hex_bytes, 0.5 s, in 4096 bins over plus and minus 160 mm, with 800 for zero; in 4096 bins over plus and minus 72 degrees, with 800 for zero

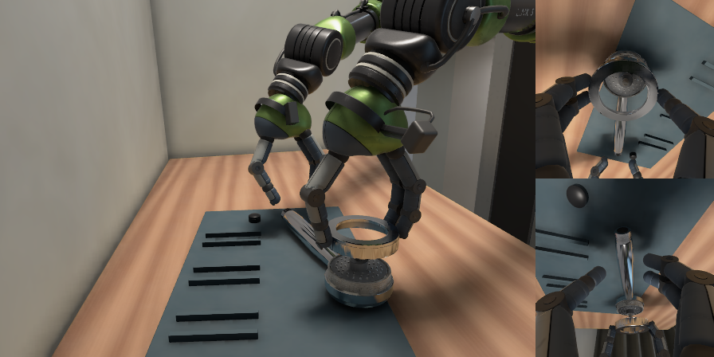R 32 192 565, 10 95 -28, 94 0 35, 44, tips 0 -31 145, 12 30 146, -12 30 146. L 97 177 388, -1 100 0, -94 -1 -33, 74, tips 0 45 145, 12 -46 146, -12 -46 146. Camera 268, -1 29 96, 100 4 0

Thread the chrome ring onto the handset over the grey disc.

80680A8A480C80C80AC488008577F38007B87FA8007B87FA80781889F8067FA7FF8988007707CB80087B7E780087A7E7
